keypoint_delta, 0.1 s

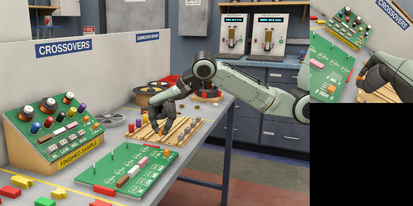R 21 359 915, -4 100 3, -87 -4 49, 0, tips 20 42 148, 22 68 150, 8 54 76, -13 52 67. Base. Camera 1279, 0 28 96, 100 0 0

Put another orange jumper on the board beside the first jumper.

R483500456500500498500500498t502513496i503486495m500499500r500500500
